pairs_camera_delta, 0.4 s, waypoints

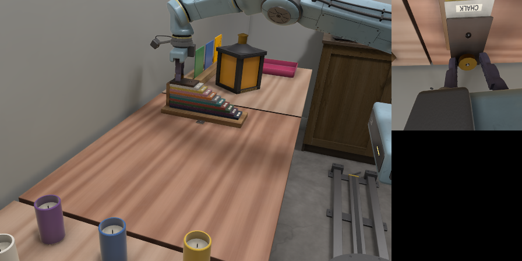R -48 -184 1138, -5 90 43, -16 42 -89, 38. Base. Camera 459, 5 -90 -44

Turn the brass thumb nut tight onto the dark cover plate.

position x=-15 y=+1 z=-3 rotation rx=+2.4 ry=-43.2 rz=-20.6 | base forward=+0 left=+0 turn_left=+0.0
